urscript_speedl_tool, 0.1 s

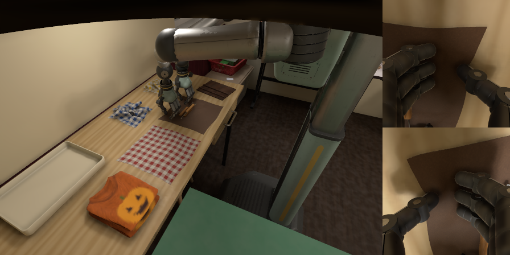R -38 649 1032, 3 100 0, 89 -3 -45, 18, tips 0 -18 142, 23 19 146, 0 17 146, -23 19 146. L -110 648 893, 3 100 -1, -89 3 45, 24, tips 0 22 144, 23 -21 146, 0 -21 146, -23 -21 146. Base. Camera 1446, 0 64 77, 100 -1 0

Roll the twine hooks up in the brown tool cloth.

speedl(in_tool([0.000, 0.000, 0.000, 0.00, 0.00, 0.00]), a=5) # right
rq_move(238) # right
set_thumb([0.000, 0.107, -0.042]) # right
set_index([0.000, -0.059, -0.019]) # right
set_middle([0.000, -0.070, -0.016]) # right
set_ring([0.000, -0.051, -0.018]) # right
speedl(in_tool([-0.007, -0.015, -0.001, 0.00, 0.00, 0.00]), a=5) # left
rq_move(255) # left
set_thumb([0.000, -0.067, -0.040]) # left
set_index([0.000, 0.047, -0.010]) # left
set_middle([0.000, 0.047, -0.010]) # left
set_ring([0.000, 0.047, -0.010]) # left
set_base([0.000, 0.000, 0.00])
